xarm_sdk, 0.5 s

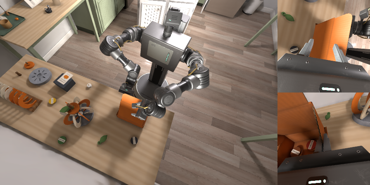R 630 -45 121, 89 14 -43, 16 -99 1, 2. L 659 88 260, 0 -54 -84, -99 -13 9, 63. Base. Camera 879 199 1017, -40 -18 -90, -51 86 5
right.set_servo_cartesian([629.9, -45.3, 120.9, 178.4, -64.6, 10.4])
right.set_gripper_position(16)
left.set_servo_cartesian([659.3, 88.4, 260.0, 174.1, -32.2, -79.3])
left.set_gripper_position(489)
base.move(0.0, 0.0, 0.0)

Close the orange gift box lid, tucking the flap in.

right.set_servo_cartesian([630.3, -45.2, 118.0, 178.8, -63.8, 10.1])
right.set_gripper_position(1)
left.set_servo_cartesian([644.2, 86.5, 250.3, 171.8, -32.0, -78.1])
